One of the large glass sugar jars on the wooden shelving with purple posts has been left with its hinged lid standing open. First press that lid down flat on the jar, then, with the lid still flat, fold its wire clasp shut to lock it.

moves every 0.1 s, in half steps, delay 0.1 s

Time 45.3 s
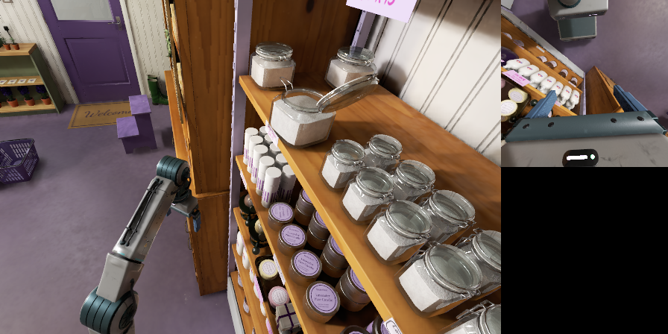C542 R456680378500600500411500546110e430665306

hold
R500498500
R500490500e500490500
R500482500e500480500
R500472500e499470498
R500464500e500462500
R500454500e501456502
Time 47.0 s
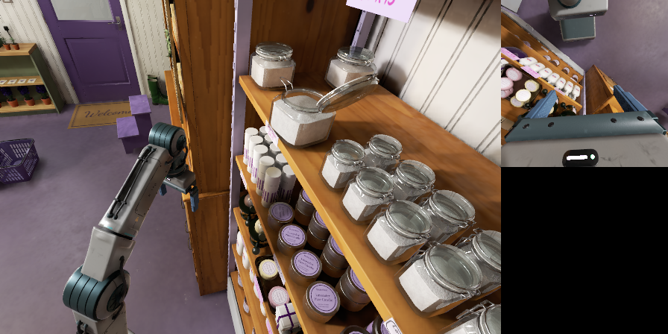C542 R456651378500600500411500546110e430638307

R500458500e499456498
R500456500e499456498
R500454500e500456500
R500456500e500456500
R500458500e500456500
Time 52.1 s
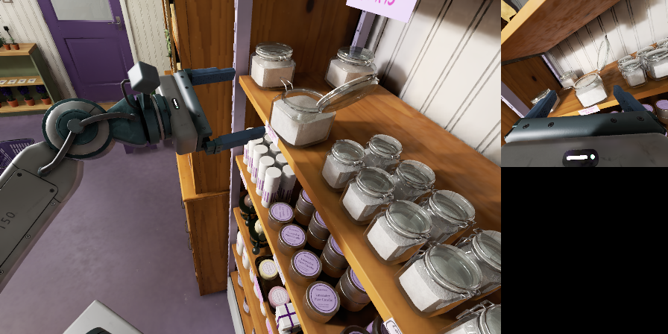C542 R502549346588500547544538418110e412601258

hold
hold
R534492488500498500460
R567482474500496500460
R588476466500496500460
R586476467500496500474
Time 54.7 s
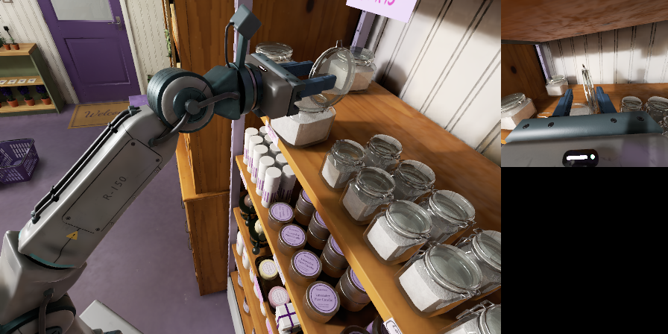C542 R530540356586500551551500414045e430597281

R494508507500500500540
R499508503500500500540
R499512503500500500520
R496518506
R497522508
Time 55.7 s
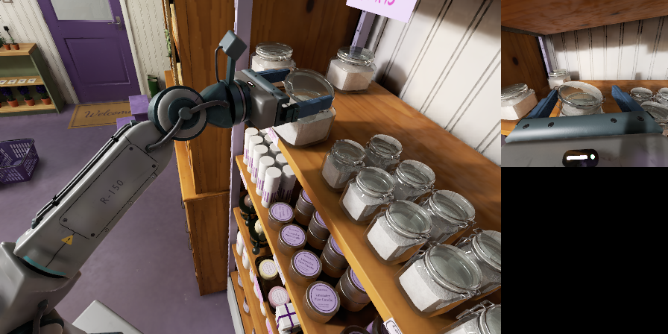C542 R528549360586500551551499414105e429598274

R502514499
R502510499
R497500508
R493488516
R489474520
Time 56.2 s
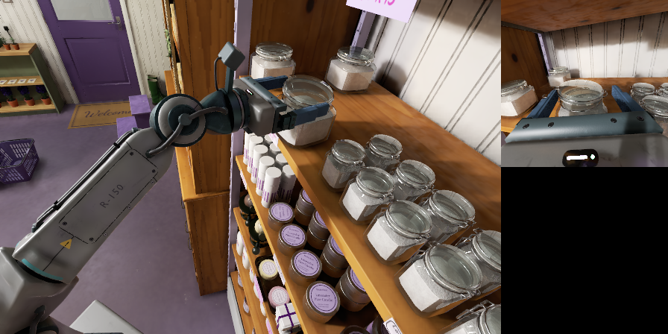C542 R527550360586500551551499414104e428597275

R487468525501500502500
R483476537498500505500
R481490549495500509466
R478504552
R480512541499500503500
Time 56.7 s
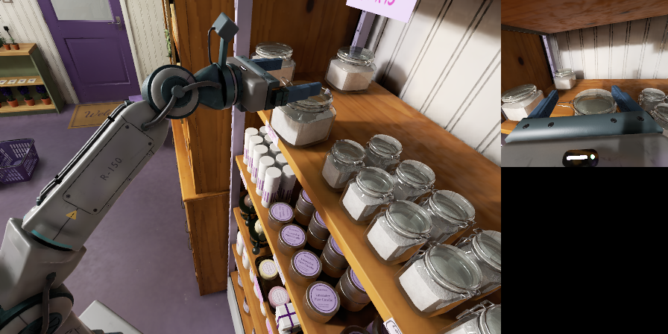C542 R523545369586505551551500414075e428597287

R487514521
R493514509
R498512505
R499508503
hold
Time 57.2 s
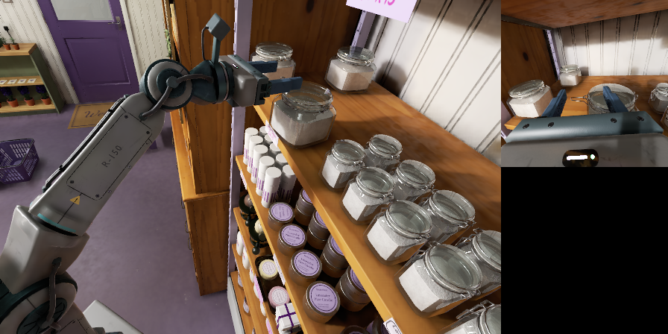C542 R520548374586505551551500414070e428597286

hold
R505494507499500503500
R507484517499500503460
R502486532499502503460
R497496540499504503460
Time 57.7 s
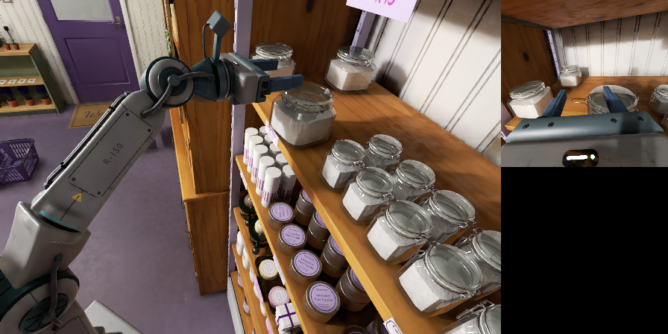C542 R521546376586505551551499414049e428597293

R499508535497508503466
R502514525497508503500
R503522512497508503500
R502526504497510503500
R499532498495510504500
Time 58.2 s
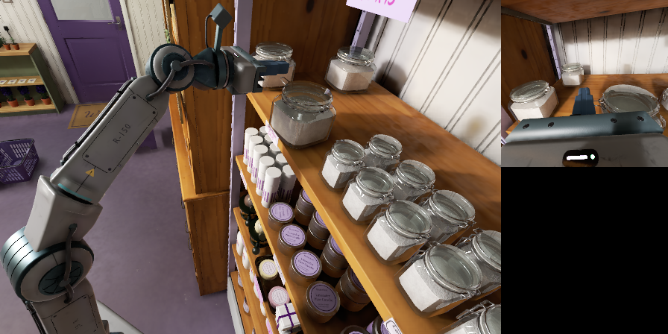C542 R521549383589509545545499411000e427598301

R500538500495512504500
R501538497496512506500
R502538495494514507500
R505534491494512507500
R508530488496510506500
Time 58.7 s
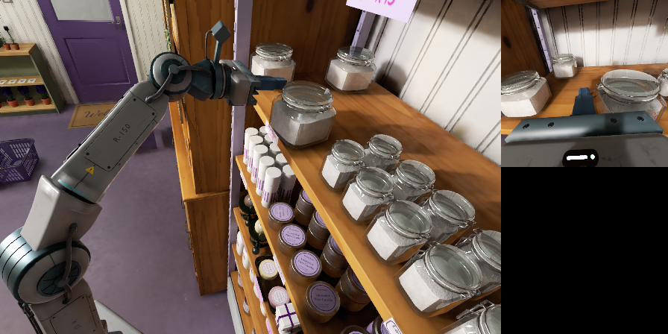C542 R521560382593516534535496406000e426598300

R513526479
R513520475
R509512481
R504506490
R504504494
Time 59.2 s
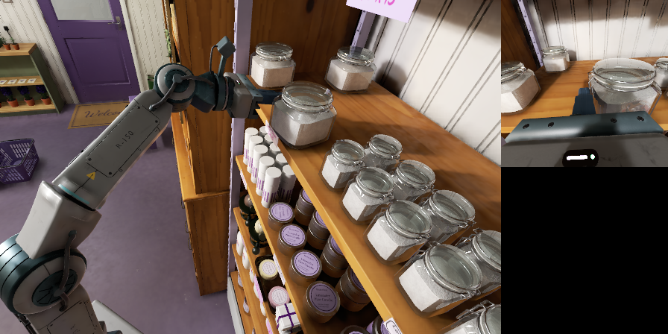C542 R523564378593517532533496406000e427597296

hold
hold
R496498502
R484492504
R460482497
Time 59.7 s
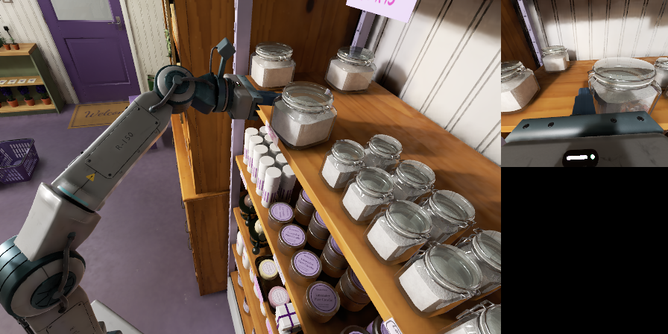C542 R523564378593517532533496406000e427597296

R437474485
R422468467
R419468456500500500540
R420472453500500500540
R424476451500500500540e518502445
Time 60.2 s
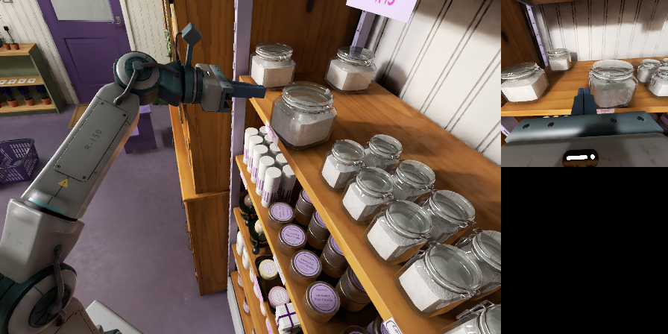C542 R506557372593517532533496406031e428597283

R435480458500502500540e517502458
R451486464500502500540
R473492481500500500530
hold
hold
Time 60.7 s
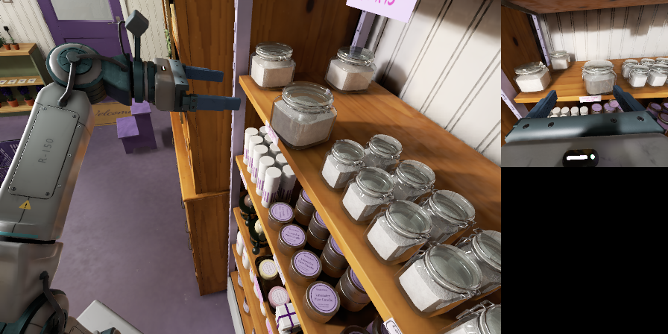C542 R493553363593517532533497406110e431597276

hold
hold
hold
hold
R500500500
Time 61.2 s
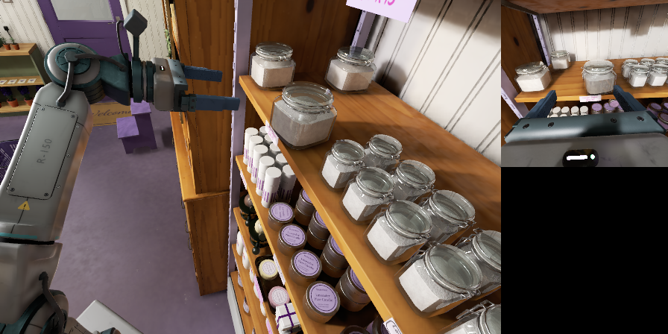C542 R493553364593517532533497406110e431597276

hold
hold
hold
hold
hold
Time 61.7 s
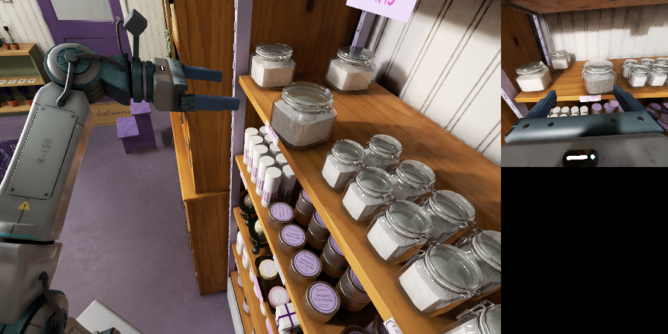C542 R493553364593517532533497406110e431597276

done
